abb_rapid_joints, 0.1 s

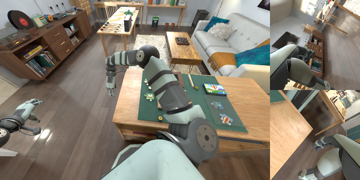R joints 114 11 25 64 4 -79 -135, 523 -133 83, 1 0 -100, -75 66 0, 63, tips 13 1 105, 20 77 106, 6 77 105, -8 34 55. L joints 135 -10 -40 118 -59 34 -38, 558 263 161, 44 4 -90, -84 38 -39, 81, tips 13 10 103, 18 -89 104, 3 -89 105, -11 -90 102. Torso joints 674. Base. Head -34 52. Camera 118 -41 600, 51 -34 -79, -56 -83 0
T_ROB_R: MoveAbsJ [113.8,11.2,25.4,63.6,3.7,-78.9,-135.0], vmax, fine, tool0;
T_ROB_R: g_MoveTo 63.1;
T_ROB_R: Set_thumb [12.9,1.2,104.7];
T_ROB_R: Set_index [19.8,76.5,105.7];
T_ROB_R: Set_middle [5.7,77.3,105.1];
T_ROB_R: Set_ring [-8.3,33.6,55.3];
T_ROB_L: MoveAbsJ [135.0,-9.6,-39.7,117.6,-59.3,33.5,-37.5], vmax, fine, tool0;
T_ROB_L: g_MoveTo 80.6;
T_ROB_L: Set_thumb [12.6,10.3,103.3];
T_ROB_L: Set_index [17.7,-89.0,104.3];
T_ROB_L: Set_middle [3.3,-89.5,105.3];
T_ROB_L: Set_ring [-10.6,-90.1,102.1];
Set_torso [674.3];
Set_base [0.0,0.0,0.0];
Set_head [-33.7,52.2];

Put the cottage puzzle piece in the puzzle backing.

T_ROB_R: MoveAbsJ [114.5,13.2,26.4,65.7,4.6,-76.7,-133.4], vmax, fine, tool0;
T_ROB_R: g_MoveTo 64.0;
T_ROB_R: Set_thumb [12.9,0.1,104.7];
T_ROB_R: Set_index [19.8,78.1,105.7];
T_ROB_R: Set_middle [5.8,78.3,105.1];
T_ROB_R: Set_ring [-8.3,33.7,54.8];
Set_base [-0.2,-0.1,0.0];
